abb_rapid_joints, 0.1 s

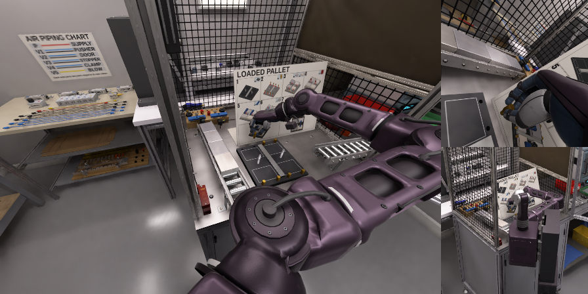R joints 80 138 -86 107 127 -46 -43, 198 -543 95, 18 0 -98, 98 -3 18, 4, tips 13 30 104, 20 48 105, 5 47 105, -8 36 47, -18 35 43. Torso joints 622. Base. Head -60 43. Camera 89 -75 448, 36 -63 -68, -87 -50 0
MoveAbsJ [79.7,137.8,-85.9,106.6,127.1,-45.9,-43.5], vmax, fine, tool0;
g_MoveTo 4.5;
Set_thumb [12.8,30.3,104.0];
Set_index [20.2,48.0,104.8];
Set_middle [4.7,46.8,104.9];
Set_ring [-8.4,36.0,47.3];
Set_little [-18.5,35.1,43.4];
Set_torso [621.7];
Set_base [0.0,0.0,0.0];
Set_head [-60.2,43.0];

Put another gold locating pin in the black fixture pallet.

MoveAbsJ [82.2,137.6,-91.0,105.4,125.9,-43.9,-45.8], vmax, fine, tool0;
g_MoveTo 0.0;
Set_thumb [13.2,37.4,101.6];
Set_index [19.3,44.2,103.4];
Set_middle [4.7,43.2,103.4];
Set_ring [-8.5,36.0,47.6];
Set_little [-18.5,35.1,42.4];
